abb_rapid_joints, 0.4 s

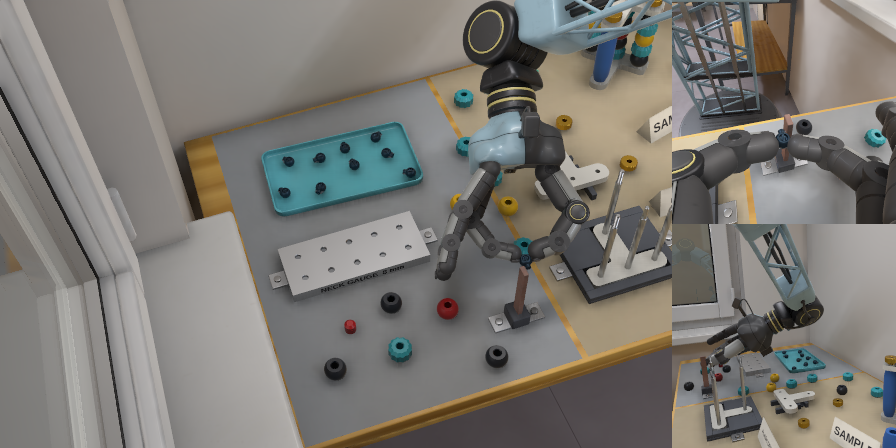R joints 22 65 50 96 -8 90 -44, 507 187 879, -87 17 -45, 19 98 0, 7, tips 0 -17 158, 30 95 176, 0 13 161, -30 95 176. Torso joints 447. Base. Camera -47 462 1715, 62 -6 -78, -19 -98 -8
MoveAbsJ [22.0,64.7,50.1,95.9,-8.0,90.3,-44.3], vmax, fine, tool0;
g_MoveTo 7.2;
Set_thumb [0.0,-17.1,158.5];
Set_index [30.3,94.7,176.4];
Set_middle [0.0,13.4,160.7];
Set_ring [-30.3,95.0,175.6];
Set_torso [447.4];
Set_base [0.0,0.0,0.0];

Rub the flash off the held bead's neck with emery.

MoveAbsJ [22.5,65.5,50.6,96.3,-7.5,90.0,-45.5], vmax, fine, tool0;
g_MoveTo 0.0;
Set_thumb [0.0,-7.8,152.5];
Set_index [30.3,94.6,176.5];
Set_middle [0.0,-2.5,151.5];
Set_ring [-30.3,95.5,175.6];
Set_base [-0.1,0.0,0.0];
